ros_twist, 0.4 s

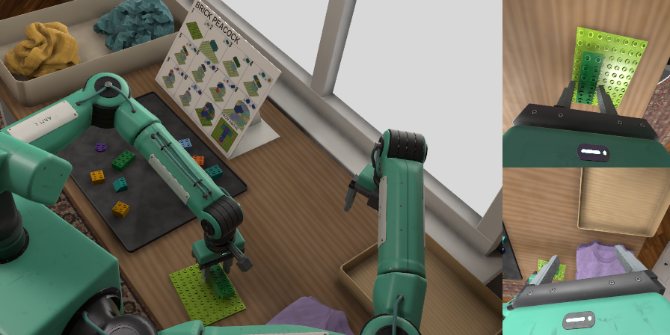R 624 -417 279, -1 0 -100, 0 -100 0, 110. L 440 -156 42, 0 0 -100, -90 44 0, 43. Camera -204 -578 1225, 60 34 -73, 58 -81 10

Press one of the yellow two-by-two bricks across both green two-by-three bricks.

right_twist: {linear: {x: -0.001, y: 0.001, z: 0.001}, angular: {x: 0.00, y: 0.00, z: 0.00}}
right_gripper: {position: 0.110}
left_twist: {linear: {x: 0.001, y: 0.003, z: 0.049}, angular: {x: 0.00, y: 0.00, z: 0.02}}
left_gripper: {position: 0.043}
